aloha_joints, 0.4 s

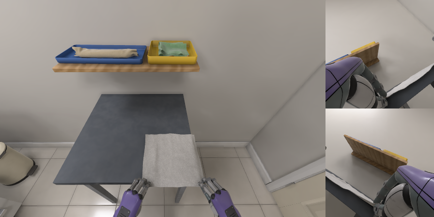R joints 10 56 -62 104 -117 -59 145, 300 -153 9, 75 35 -56, 51 23 83, 0, tips 15 44 122, 21 55 124, 4 57 124, -12 54 122. L joints 9 42 -61 105 -117 -51 132, 300 63 9, 75 -35 -56, -51 23 -83, 0, tips 15 -39 125, 21 -54 126, 4 -54 125, -13 -53 122. Torso joints 435. Base. Head 0 45. Camera 166 0 561, 71 0 -70, 0 -100 0
[0.165, 0.741, -1.060, 1.835, -2.040, -0.898, 2.308, 0.00, 0.015, -0.039, 0.125, 0.021, -0.054, 0.126, 0.004, -0.054, 0.125, -0.013, -0.053, 0.122, 0.178, 0.975, -1.079, 1.819, -2.050, -1.022, 2.528, 0.00, 0.015, 0.044, 0.122, 0.021, 0.055, 0.124, 0.004, 0.057, 0.124, -0.012, 0.054, 0.122, 0.435, 0.000, 0.000, 0.000, -0.001, 0.780]

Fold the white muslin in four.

[0.166, 0.739, -1.062, 1.831, -2.042, -0.899, 2.311, 0.00, 0.015, -0.047, 0.124, 0.021, -0.048, 0.125, 0.004, -0.051, 0.125, -0.013, -0.047, 0.122, 0.179, 0.973, -1.080, 1.817, -2.051, -1.023, 2.529, 0.04, 0.015, 0.037, 0.124, 0.021, 0.058, 0.125, 0.004, 0.052, 0.125, -0.012, 0.049, 0.122, 0.435, 0.000, 0.000, 0.000, -0.001, 0.779]
